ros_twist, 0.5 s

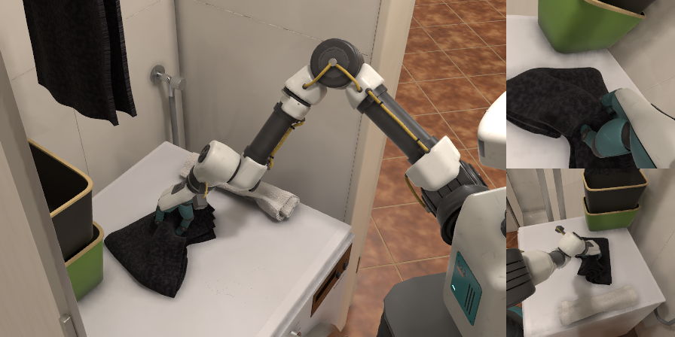R 560 -406 43, -5 6 -100, 94 -33 -7, 12, tips 22 47 120, 20 77 125, 4 72 126, -13 70 122, -28 71 109. Camera 585 530 1029, -16 -74 -65, -98 19 1

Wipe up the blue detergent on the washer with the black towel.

twist: {linear: {x: 0.085, y: -0.124, z: 0.000}, angular: {x: -0.10, y: -0.06, z: -0.30}}
gripper: {position: 0.000}
thumb: {thumb_x: 0.000, thumb_y: 0.000, thumb_z: 0.000}
index: {index_x: 0.000, index_y: 0.000, index_z: 0.000}
middle: {middle_x: 0.000, middle_y: 0.000, middle_z: 0.000}
ring: {ring_x: 0.000, ring_y: 0.000, ring_z: 0.000}
little: {little_x: 0.000, little_y: 0.000, little_z: 0.000}
